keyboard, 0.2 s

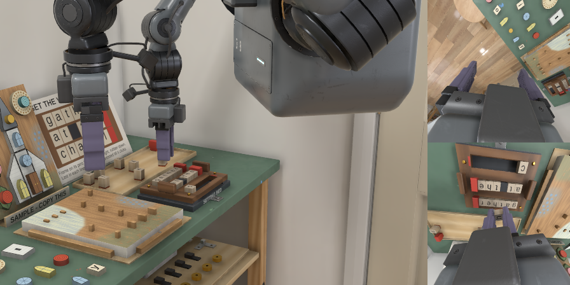R -111 494 1461, 0 100 0, -20 0 -98, 19. L -180 319 956, 0 100 0, -19 0 98, 94. Base. Camera 587, 0 31 95, 100 0 0

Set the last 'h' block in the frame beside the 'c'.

R> d22 s16 q23 x19
